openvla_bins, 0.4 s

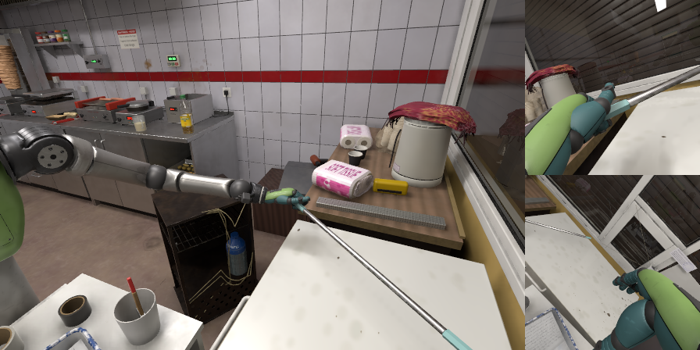R -376 -90 195, 4 90 44, 99 3 -16, 96, tips 15 -12 123, 21 106 124, 4 106 125, -13 107 122, -28 104 102. L 130 135 878, 65 76 3, -76 64 13, 0, tips 55 -100 78, 22 -47 78, 5 -51 76, -12 -48 71, -29 -48 70. Camera 1459, -4 -90 -44

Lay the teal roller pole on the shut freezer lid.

128 128 128 128 128 128 255 128 128 128 128 128 128 128 128 128 128 128 128 128 128 128 137 162 75 137 182 143 0 128 128 128 128 128 128 128 128 128 128 128 128 128 128 128
